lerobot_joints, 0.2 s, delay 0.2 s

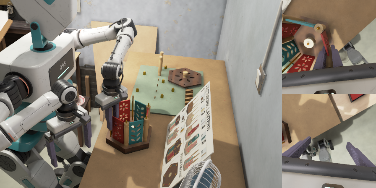R joints 99 74 -75 129 -72 107 -91, 319 -299 148, 0 0 -100, -50 -87 0, 128. L joints 111 3 -100 92 111 -81 56, 382 -60 101, 0 0 -100, -50 -87 0, 17. Torso joints 267. Base. Camera 735 -1008 948, -20 80 -56, 96 27 4
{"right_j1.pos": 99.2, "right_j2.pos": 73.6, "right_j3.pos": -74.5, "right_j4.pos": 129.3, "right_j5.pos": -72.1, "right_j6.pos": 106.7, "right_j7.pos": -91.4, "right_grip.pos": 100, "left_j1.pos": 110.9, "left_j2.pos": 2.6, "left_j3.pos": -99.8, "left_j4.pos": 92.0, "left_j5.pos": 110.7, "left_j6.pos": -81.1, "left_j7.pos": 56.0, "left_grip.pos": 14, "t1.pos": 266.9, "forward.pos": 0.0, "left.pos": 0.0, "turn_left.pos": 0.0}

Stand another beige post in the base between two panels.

{"right_j1.pos": 99.1, "right_j2.pos": 73.6, "right_j3.pos": -74.5, "right_j4.pos": 129.3, "right_j5.pos": -72.1, "right_j6.pos": 106.7, "right_j7.pos": -91.4, "right_grip.pos": 100, "left_j1.pos": 107.1, "left_j2.pos": 2.6, "left_j3.pos": -102.8, "left_j4.pos": 94.1, "left_j5.pos": 106.0, "left_j6.pos": -76.8, "left_j7.pos": 57.8, "left_grip.pos": 0, "t1.pos": 267.0, "forward.pos": 0.0, "left.pos": 0.0, "turn_left.pos": 0.0}
